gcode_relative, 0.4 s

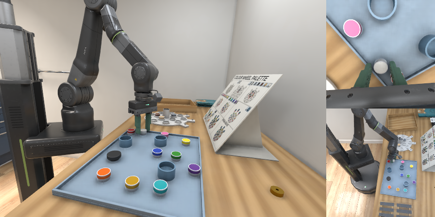R 345 -279 27, 0 0 -100, -88 -47 -1, 39. Camera 227 -847 249, 32 92 -22, 95 -32 5

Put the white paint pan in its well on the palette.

G91 G1 X-0.1 Y0.1 Z-0.6 A0.0 B0.0 C0.5 S0.0
